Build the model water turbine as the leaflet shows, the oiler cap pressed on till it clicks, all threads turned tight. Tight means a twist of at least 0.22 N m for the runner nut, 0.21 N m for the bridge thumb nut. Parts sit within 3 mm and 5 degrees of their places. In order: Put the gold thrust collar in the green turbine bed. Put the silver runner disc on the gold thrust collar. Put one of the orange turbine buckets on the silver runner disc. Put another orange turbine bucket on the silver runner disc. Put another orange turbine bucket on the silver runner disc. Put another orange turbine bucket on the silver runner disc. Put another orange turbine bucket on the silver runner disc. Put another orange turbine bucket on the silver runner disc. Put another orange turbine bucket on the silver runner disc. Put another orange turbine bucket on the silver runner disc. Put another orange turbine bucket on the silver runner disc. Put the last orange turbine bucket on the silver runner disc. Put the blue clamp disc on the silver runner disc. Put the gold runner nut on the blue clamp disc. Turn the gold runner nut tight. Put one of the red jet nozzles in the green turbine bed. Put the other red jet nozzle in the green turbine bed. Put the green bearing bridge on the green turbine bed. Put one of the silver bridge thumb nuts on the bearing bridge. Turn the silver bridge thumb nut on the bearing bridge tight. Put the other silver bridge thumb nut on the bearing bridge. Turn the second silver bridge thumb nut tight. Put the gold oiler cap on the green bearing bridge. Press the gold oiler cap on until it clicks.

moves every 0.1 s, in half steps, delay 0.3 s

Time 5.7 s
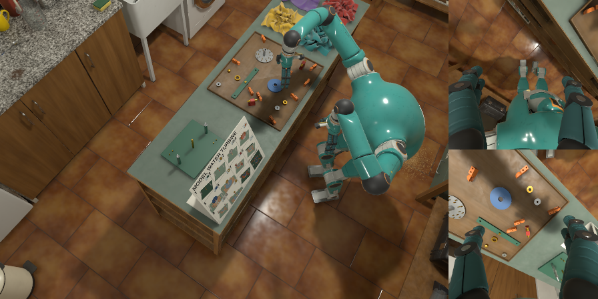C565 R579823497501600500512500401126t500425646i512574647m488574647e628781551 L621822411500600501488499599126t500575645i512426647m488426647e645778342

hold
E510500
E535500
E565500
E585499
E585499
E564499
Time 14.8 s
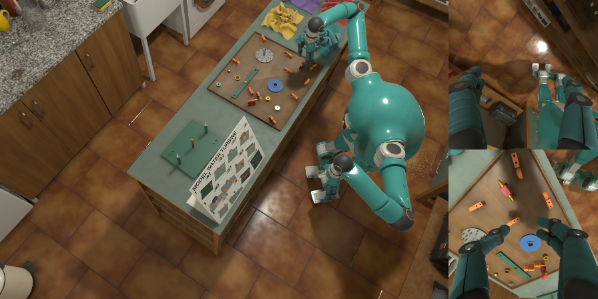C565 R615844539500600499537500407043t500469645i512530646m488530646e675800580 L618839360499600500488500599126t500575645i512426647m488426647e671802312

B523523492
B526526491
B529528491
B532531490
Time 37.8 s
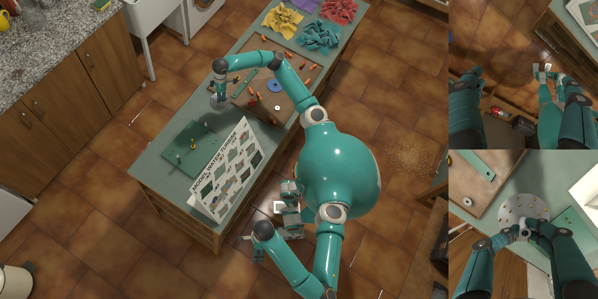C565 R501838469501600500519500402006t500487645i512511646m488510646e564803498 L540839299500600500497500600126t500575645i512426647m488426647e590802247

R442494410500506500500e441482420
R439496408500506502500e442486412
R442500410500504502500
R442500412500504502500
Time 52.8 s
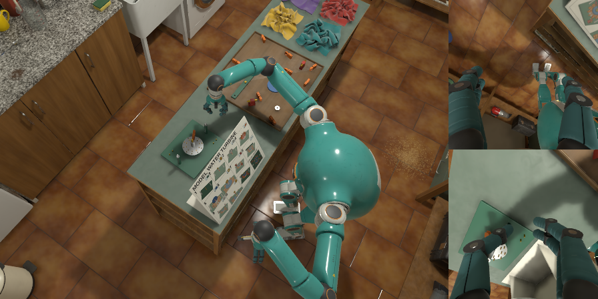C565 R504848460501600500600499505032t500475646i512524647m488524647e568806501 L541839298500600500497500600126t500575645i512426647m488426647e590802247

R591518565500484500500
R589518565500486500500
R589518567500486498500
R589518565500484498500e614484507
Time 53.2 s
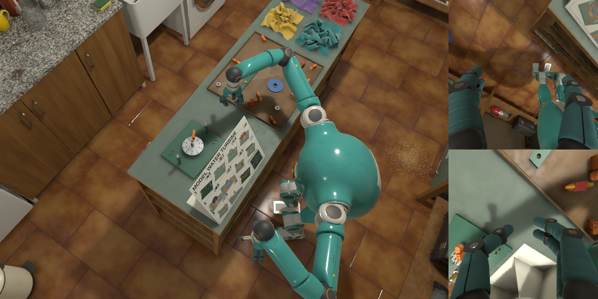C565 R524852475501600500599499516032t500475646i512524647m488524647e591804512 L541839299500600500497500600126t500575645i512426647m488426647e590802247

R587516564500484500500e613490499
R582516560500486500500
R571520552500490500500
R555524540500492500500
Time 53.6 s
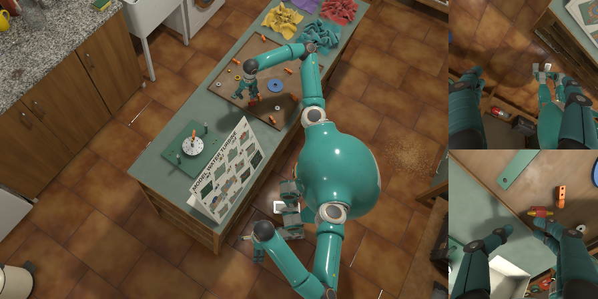C565 R544856489501600500596499528032t500475646i512524647m488524647e617801514 L541839298500600500497500600126t500575645i512426647m488426647e590802247

R534526525500494498500
R514524512
R503516504
hold
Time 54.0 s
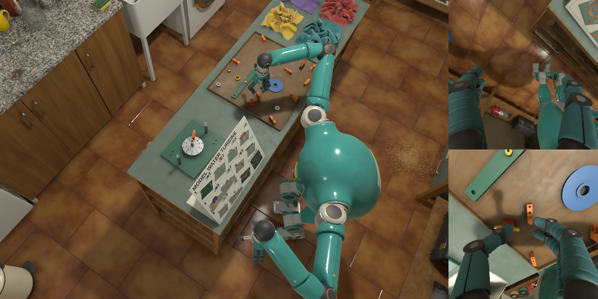C565 R558860500501600500594500535032t500475646i512524647m488524647e632799511 L541839298500600500497500600126t500575645i512426647m488426647e590802247

R500500500
hold
hold
R500516500502500502500t500505500i500495500m500495500
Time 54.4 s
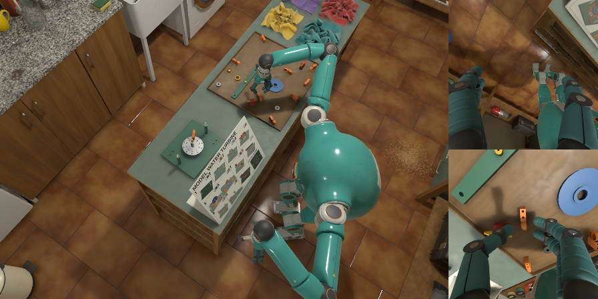C565 R559863500501600499593499536032t500475646i512524647m488524647e632799511 L541839299500600500497500600126t500575645i512426647m488426647e590802247

R500532500i500494500
R500538500t500505500i500494500m500495500e496506503
R500536500t500505500i500494500m500494500
R500528500t500505500i500494500m500494500
R500520500t500505500i500494500m500494500
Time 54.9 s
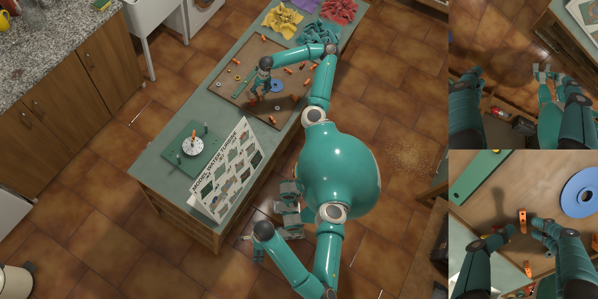C565 R559869501501600500593499535023t500479646i512519647m488520647e632799511 L541839298500600500497500600126t500575645i512426647m488426647e590802247

R498510500t500505500i500494500m500494500
R500504500t500505500i500494500m500494500
Rt500501500i500493500m500494500
Rt500504498i500496498m500497498
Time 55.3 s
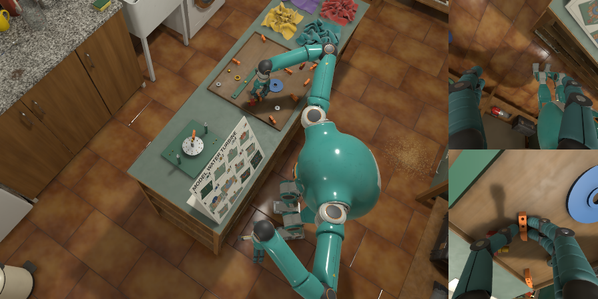C565 R559873501501600500593499536011t500485646i512513647m488513647e631800511 L541839299500600500497500600126t500575645i512426647m488426647e590802247

Rt500511495i500493496m500493496
Rt500517492i500489494m500490495
Rt500517492m500489495 L500498500
R500488500i500488495m500488495e496458490 L502486500e496498499
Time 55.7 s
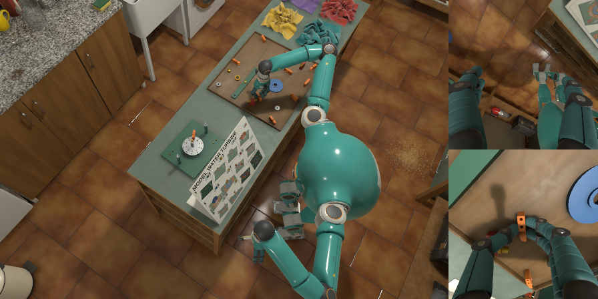C565 R559873501501600500593499536008t500486646i512511647m488511647e631800511 L541839299500600500497500600126t500575645i512426647m488426647e590802247

R498468500500500502500e491414479 L502468500500500502500e494490499
R498452500e490398475 L500454500e492482499
R500446500500500502500e492406477 L502446500500500502500e486484502
R500452500e494420485 L500452500e486484504
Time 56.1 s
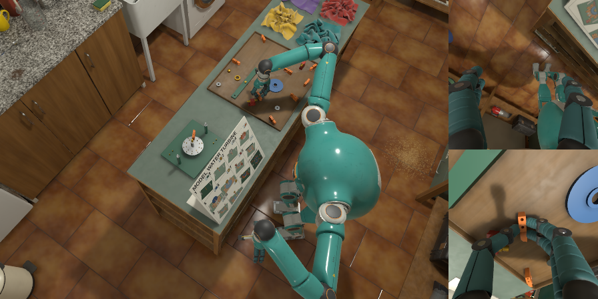C565 R559870501500600501593500536006t500487645i512511647m488511646e630790509 L541835299500600500497500600126t500575645i512426647m488426647e589801247

R500460500e491430491 L500460500e489482506
R500476500e484442498 L498476502500500498500e491486505
R500494500499500496500e480460501 L496496501499500496500e491500505
Re484482500 L496506501e492508503
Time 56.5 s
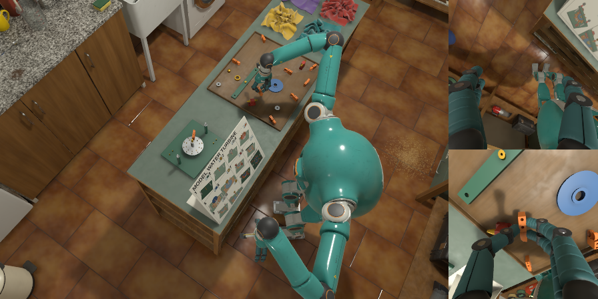C565 R559859501499600501593501536006t500487645i512511647m488511646e628772505 L541825298499600500497499600126t500575645i512426647m488426647e587797247

hold
hold
hold
hold
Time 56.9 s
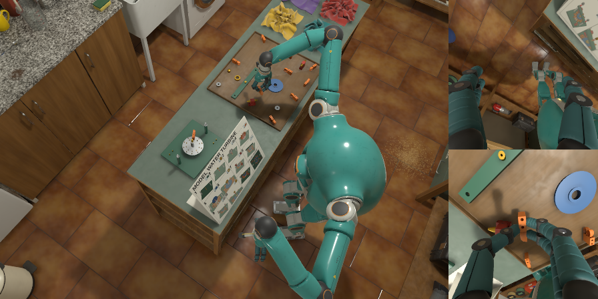C565 R559859501501600500593499536006t500487645i512511647m488511646e625767505 L540825299501600500497500600126t500575645i512426647m488426647e586797248

hold
L500500500 B500501499
B500503498
B500504496
B500504496
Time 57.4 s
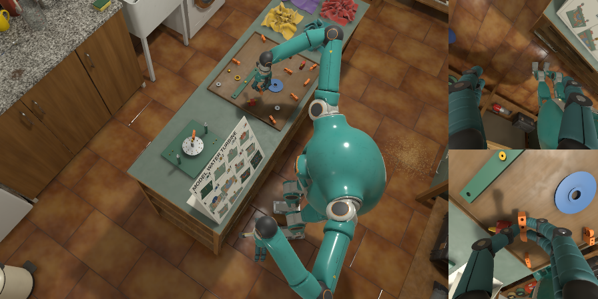C565 R559859501501600500593499535006t500487645i512511647m488511646e625767505 L540824299500600500497500600126t500575645i512426647m488426647e585797248

R500500500 B500505495
B500507494
B500508493
B500509492
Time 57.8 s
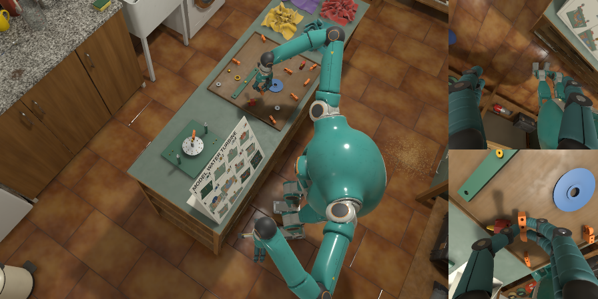C565 R560859500501600500594499534006t500487645i512511647m488511646e627767503 L540824298500600500498500600126t500575645i512426647m488426647e584797247

B500509491
B500510490
B501512489
B501513488
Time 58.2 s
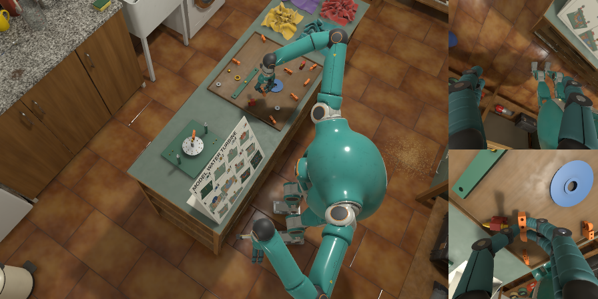C565 R563859497501600501595499532006t500487645i512511647m488511646e630767500 L538824296500600500500500600126t500575645i512426647m488426647e581797244

B500514487
B500515487
B500515486
B500516485
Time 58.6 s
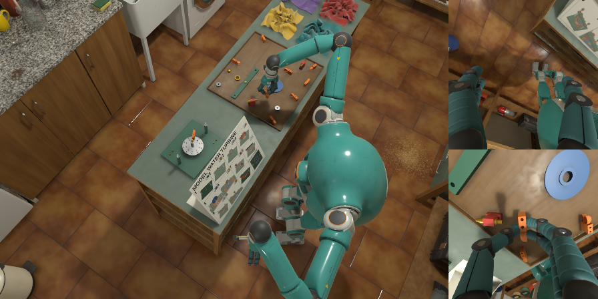C565 R568859494501600500596499529006t500487645i512511647m488511646e635767494 L534824294500600500504500600126t500575645i512426647m488426647e576797241

B500518483
L499500498 B501519483
B501519482
B500520481
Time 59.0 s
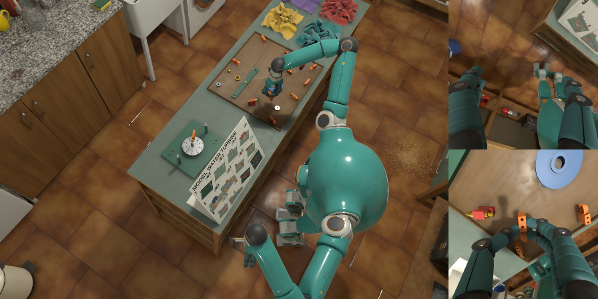C565 R573859491501600500597499524006t500487645i512511647m488511646e640767487 L531824292500600500509500600126t500575645i512426647m488426647e569797236

B500521480
B501522480
B501523479
B500524477
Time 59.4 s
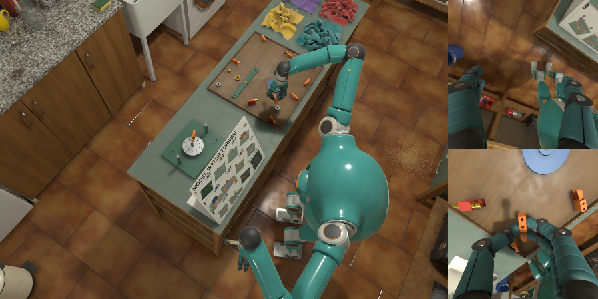C565 R580859485501600500598499518006t500487645i512511647m488511646e646767478 L526824289500600500515500599126t500575645i512426647m488426647e561797232

B500525476
B501525476
B501526476
B501527475
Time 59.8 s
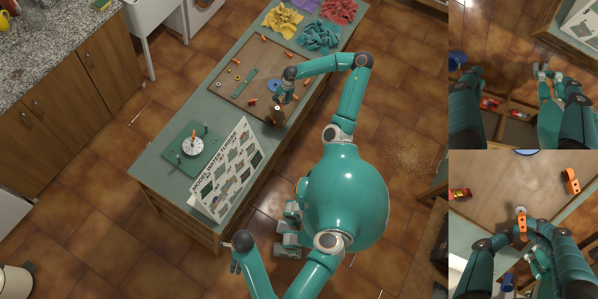C565 R587859478501600500599499512006t500487645i512511647m488511646e653767466 L520824287500600500521500598126t500575645i512426647m488426647e551797227

B501528474
B501529473
B501530473
B501530472
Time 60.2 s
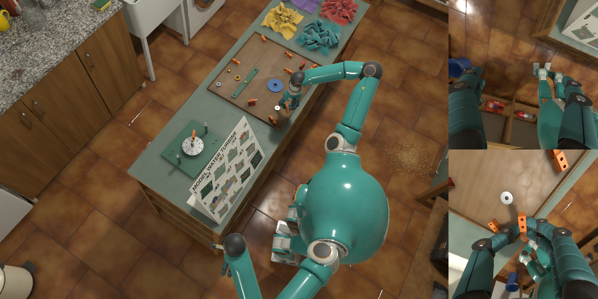C565 R594859470501600500600499504006t500487645i512511647m488511646e659767453 L513824284500600500529500596126t500575645i512426647m488426647e539797222

B501531471
B501532471
B501532470
B501532470
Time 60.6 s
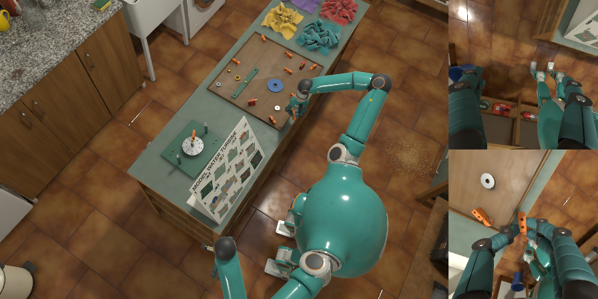C565 R602859459501600500600499495006t500487645i512511647m488511646e665767437 L505824282500600500537500593126t500575645i512426647m488426647e526797217

B501533469
B501534468
B501535468
B501535467
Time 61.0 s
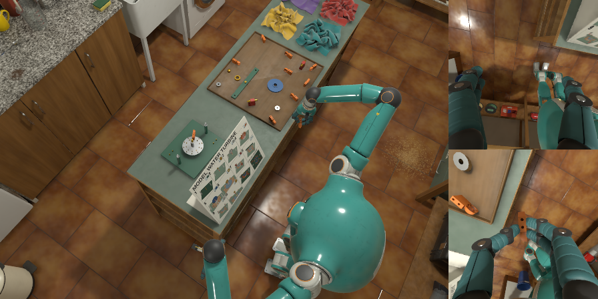C565 R610859448501600500599499486006t500487645i512511647m488511646e670767419 L496824280500600500545500589126t500575645i512426647m488426647e511797214

B501536466
B501536466
B501537466
B501538466
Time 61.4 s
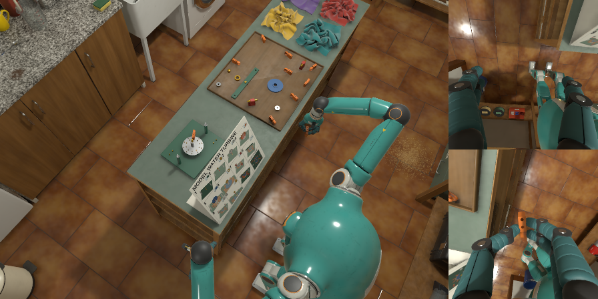C565 R616859435501600500597499476006t500487645i512511647m488511646e674767400 L486824279500600500554500584126t500575645i512426647m488426647e494797212

B502538465
B502538464
B501538464
B501539464
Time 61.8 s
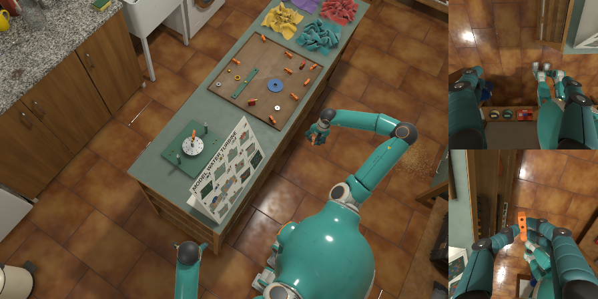C565 R622858420501600500594499466006t500487645i512511647m488511646e675767379 L476824279500600500563500578126t500575645i512426647m488426647e477797211

B501539463
B502539463
B502540464
B502540463
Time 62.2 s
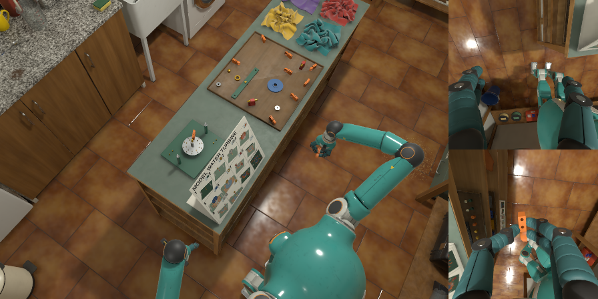C565 R626858404501600500590499455006t500487645i512511647m488511646e675767358 L465824280500600500571500570126t500575645i512426647m488426647e459797213

B501540463
B501541462
Rt500515494i500487494 B501541462
B502541462
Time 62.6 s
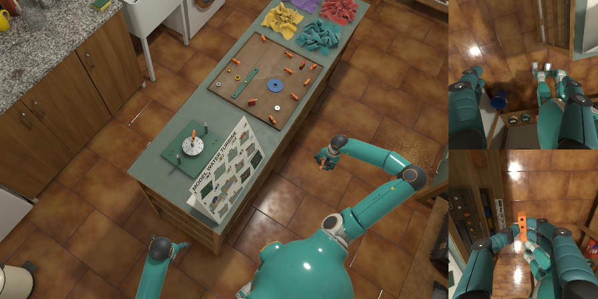C565 R628859387501600500584499446006t500487645i512511647m488511646e671767336 L454824283500600500579500562126t500575645i512426647m488426647e440797217

B502541462
B502540462
B502541462
B501541462
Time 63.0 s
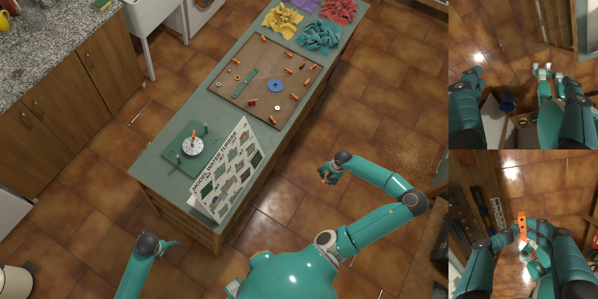C565 R628858370501600500577499436006t500487645i512510647m488511646e665767314 L443824286500600500585500552126t500575645i512426647m488426647e422797222

B501541462
B502541461
B502541462
B502541462
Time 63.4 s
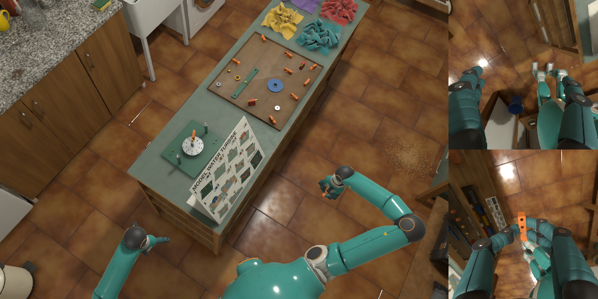C565 R627859353501600500569499427006t500487645i512510647m488511646e657767293 L433824291500600500591500542126t500575645i512426647m488426647e404797231

B501541462
B501541462
B502541462
B502540462
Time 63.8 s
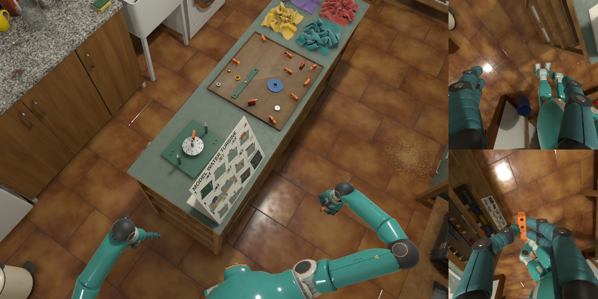C565 R623859336501600500560499420006t500487645i512510647m488511646e646767273 L424824298500600500595500531126t500575645i512426647m488426647e387797241

B502540462
B501540463
B501541463
B501540463
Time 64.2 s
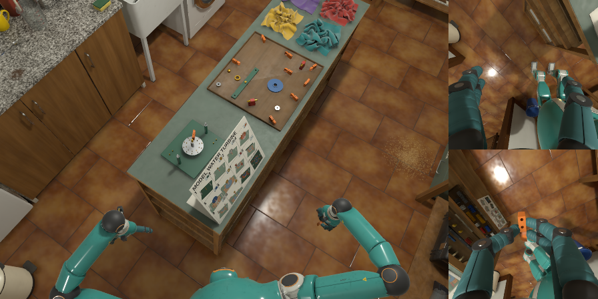C565 R617859320501600500550499413006t500487645i512510647m488511646e633767255 L415824305500600500598500519126t500575645i512426647m488426647e372797253

B502540463
B502539463
B502539464
B501538464
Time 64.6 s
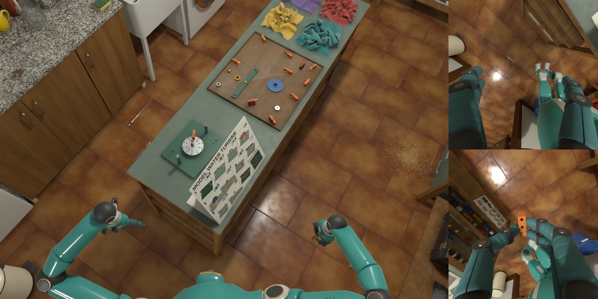C565 R610858304501600500540499408006t500487645i512510647m488511646e618767238 L407824313500600500600500508126t500575645i512426647m488426647e359797266

B501538465
B501537465
B501537466
B501537466
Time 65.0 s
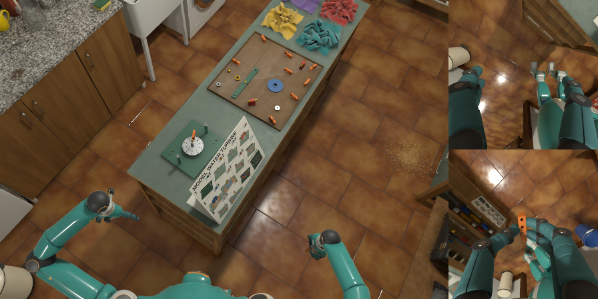C565 R601858291500600500529499404006t500487645i512510647m488511646e602767224 L401824322500600500600500497126t500575645i512426647m488426647e348797280

B502536466
B502536467
B501535467
B501534468
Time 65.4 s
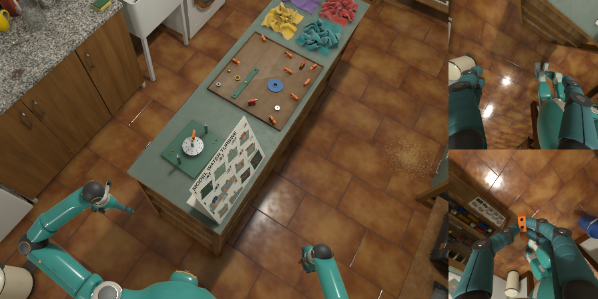C565 R592858278500600499519499402006t500487645i512510647m488511646e585767212 L396824330500600500599500486126t500575645i512426647m488426647e338797295

B501534468
B501533469
B501533470
B501532471
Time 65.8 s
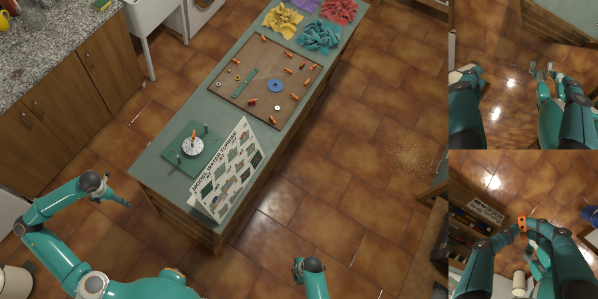C565 R582858268500600499509499400006t500487645i512510647m488511646e568767203 L392824339500600500597500477126t500575645i512426647m488426647e331797309

B501531471
B501530471
B501530472
B501529473
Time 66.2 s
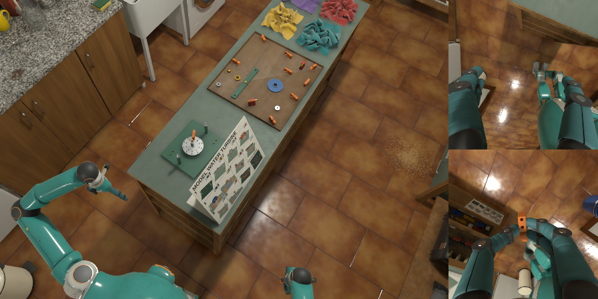C565 R571858259500600499500499400006t500487645i512510647m488511646e552767195 L389824348500600500595500468126t500575645i512426647m488426647e326797324

B501528474
B501528474
B500527475
B500526476
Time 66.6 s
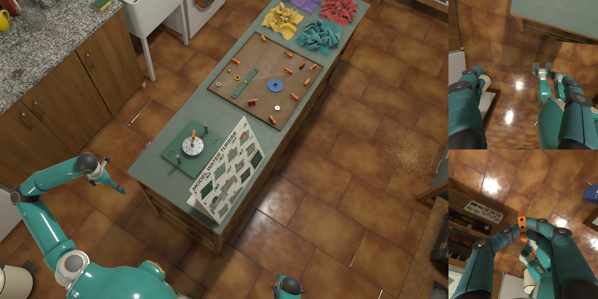C565 R561858252500600499492499400006t500487645i512510647m488511646e537767190 L387824356500600500592500460126t500575645i512426647m488426647e322797337

B501525477
B501525477
B501524478
B500522479
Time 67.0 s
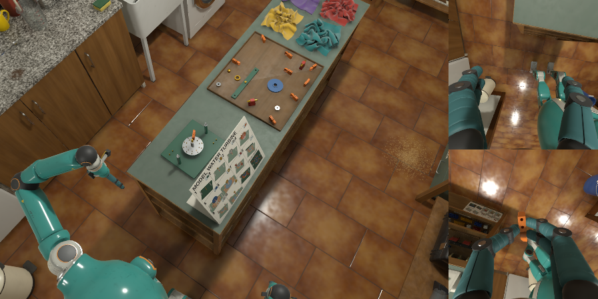C565 R552858247500600499484499401006t500487645i512510647m488511646e523767187 L385824363500600500588500453126t500575645i512426647m488426647e319797349

B500522480
B500521480
B501520481
B501519482
